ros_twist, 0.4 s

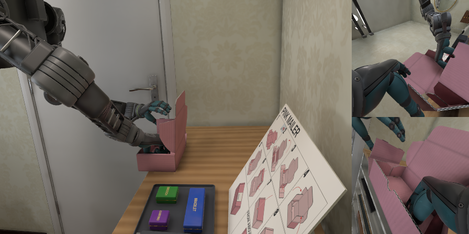R 459 2 834, 20 18 -96, 89 38 26, 0, tips 21 44 80, 17 50 125, 6 44 75, -10 40 66. L 474 179 930, 77 -45 -46, -14 57 -81, 96, tips 15 16 122, 21 -100 125, 4 -100 125, -13 -101 122. Base. Camera 535 -976 1283, -1 96 -28, 100 -1 -7

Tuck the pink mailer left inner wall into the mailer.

right_twist: {linear: {x: 0.000, y: 0.000, z: 0.000}, angular: {x: 0.00, y: 0.00, z: 0.00}}
right_gripper: {position: 0.000}
right_thumb: {thumb_x: 0.000, thumb_y: 0.000, thumb_z: 0.000}
right_index: {index_x: 0.000, index_y: 0.000, index_z: 0.000}
right_middle: {middle_x: 0.000, middle_y: 0.000, middle_z: 0.000}
right_ring: {ring_x: 0.000, ring_y: 0.000, ring_z: 0.000}
left_twist: {linear: {x: -0.012, y: -0.078, z: -0.051}, angular: {x: -0.06, y: -0.01, z: -0.17}}
left_gripper: {position: 0.085}
left_thumb: {thumb_x: 0.000, thumb_y: -0.030, thumb_z: 0.007}
left_index: {index_x: -0.001, index_y: 0.013, index_z: 0.002}
left_middle: {middle_x: 0.000, middle_y: 0.006, middle_z: 0.000}
left_ring: {ring_x: 0.000, ring_y: 0.006, ring_z: 0.000}
cmd_vel: {linear: {x: 0.000, y: 0.000}, angular: {z: 0.000}}
